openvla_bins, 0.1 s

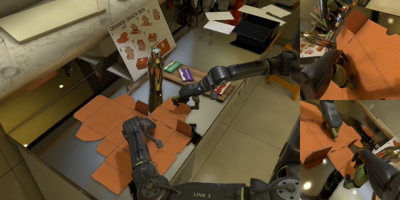R 153 36 1242, -11 73 68, -98 -19 5, 30, tips 16 16 107, 16 78 107, 6 44 74, -10 41 66, -22 39 60. L -21 162 1176, -19 62 76, -55 57 -60, 30, tips 15 -16 107, 16 -77 108, 6 -44 75, -10 -41 66, -22 -39 59. Base. Camera 911, -1 -74 -67

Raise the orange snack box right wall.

129 131 136 128 133 131 78 128 128 128 128 128 128 128 128 128 128 128 128 128 128 128 128 128 128 128 128 128 86 128 128 128 128 128 128 128 128 128 128 128 128 128 128 128 128 128 128
